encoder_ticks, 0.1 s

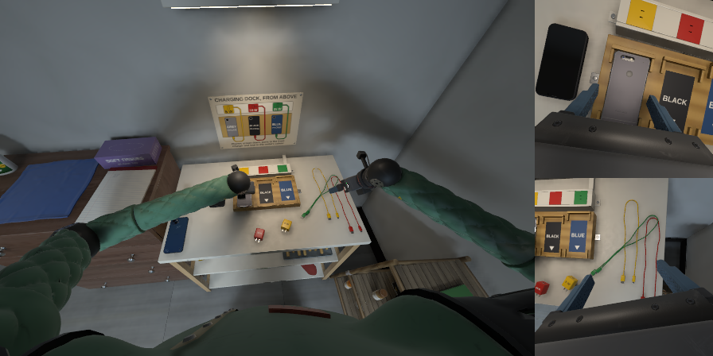R joints -3 63 -15 134 -137 73 32, 567 -364 999, 45 12 -88, 25 -97 0, 110. L joints 43 34 -74 111 -155 83 72, 679 48 860, 43 0 -90, -1 -100 0, 84. Torso joints 857. Base. Head -6 50. Camera 138 -12 1611, 63 -7 -77, -10 -99 0
2015,2762,1873,3576,491,2873,2413,110,2532,2433,1201,3309,288,2988,2866,84,857,0,0,2048,1980,2617

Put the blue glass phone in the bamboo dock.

2015,2762,1873,3577,490,2874,2414,110,2530,2485,1216,3363,325,3005,2858,84,857,0,0,2048,1980,2616
